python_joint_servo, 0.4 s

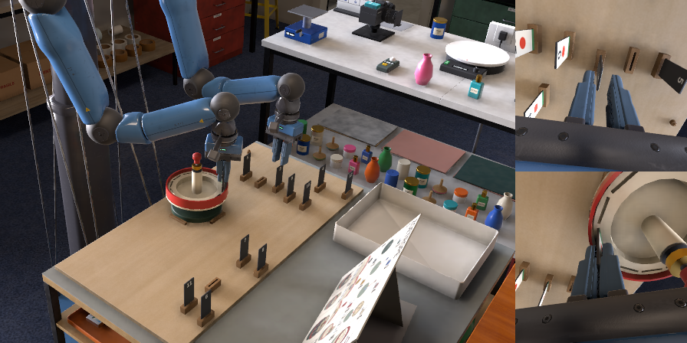R joints -33 14 98 6 -111 -87, 426 40 129, -6 8 -99, -84 -54 0, 6. L joints 5 10 102 6 -112 88, 485 229 122, 0 -10 -100, -100 -1 0, 18. Torso joints 830. Base. Camera 1314 -1081 1066, -48 69 -54, 80 60 6
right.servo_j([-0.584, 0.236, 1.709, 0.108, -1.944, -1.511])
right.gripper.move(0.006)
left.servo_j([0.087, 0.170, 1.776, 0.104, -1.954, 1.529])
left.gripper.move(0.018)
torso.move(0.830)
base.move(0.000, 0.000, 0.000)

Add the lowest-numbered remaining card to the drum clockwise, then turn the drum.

right.servo_j([-0.650, 0.247, 1.696, 0.105, -1.969, -1.829])
right.gripper.move(0.000)
